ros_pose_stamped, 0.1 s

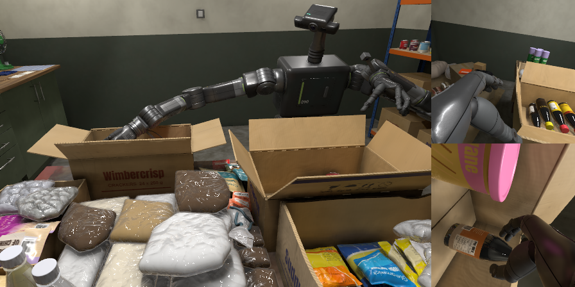R 387 -885 120, -7 -87 -49, 100 -8 1, 54, tips 15 12 124, 23 82 125, 6 81 125, -10 41 63, -22 40 57. L 485 62 280, 51 -59 -63, -85 -45 -27, 96, tips 15 12 123, 21 -106 124, 4 -106 125, -13 -107 122, -28 -104 102. Camera 1316 -563 577, -90 8 -42, 10 99 -2
right_pose: {position: {x: 0.3873, y: -0.8855, z: 0.1198}, orientation: {x: 0.636, y: 0.582, z: -0.370, w: 0.346}}
right_gripper: {position: 0.0542}
right_thumb: {thumb_x: 0.0150, thumb_y: 0.0120, thumb_z: 0.1242}
right_index: {index_x: 0.0234, index_y: 0.0818, index_z: 0.1254}
right_middle: {middle_x: 0.0064, middle_y: 0.0807, middle_z: 0.1254}
right_ring: {ring_x: -0.0102, ring_y: 0.0406, ring_z: 0.0629}
right_little: {little_x: -0.0219, little_y: 0.0400, little_z: 0.0568}
left_pose: {position: {x: 0.4850, y: 0.0617, z: 0.2800}, orientation: {x: 0.742, y: -0.513, z: 0.417, w: 0.108}}
left_gripper: {position: 0.0960}
left_thumb: {thumb_x: 0.0151, thumb_y: 0.0120, thumb_z: 0.1231}
left_index: {index_x: 0.0211, index_y: -0.1056, index_z: 0.1242}
left_middle: {middle_x: 0.0040, middle_y: -0.1062, middle_z: 0.1253}
left_ring: {ring_x: -0.0126, ring_y: -0.1069, ring_z: 0.1215}
left_little: {little_x: -0.0281, little_y: -0.1044, little_z: 0.1022}

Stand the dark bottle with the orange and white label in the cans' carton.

right_pose: {position: {x: 0.3882, y: -0.8753, z: 0.1333}, orientation: {x: 0.637, y: 0.581, z: -0.370, w: 0.347}}
right_gripper: {position: 0.0526}
right_thumb: {thumb_x: 0.0149, thumb_y: 0.0127, thumb_z: 0.1245}
right_index: {index_x: 0.0234, index_y: 0.0805, index_z: 0.1254}
right_middle: {middle_x: 0.0065, middle_y: 0.0809, middle_z: 0.1255}
right_ring: {ring_x: -0.0102, ring_y: 0.0407, ring_z: 0.0647}
right_little: {little_x: -0.0216, little_y: 0.0397, little_z: 0.0586}
left_pose: {position: {x: 0.4850, y: 0.0616, z: 0.2797}, orientation: {x: 0.742, y: -0.513, z: 0.418, w: 0.109}}
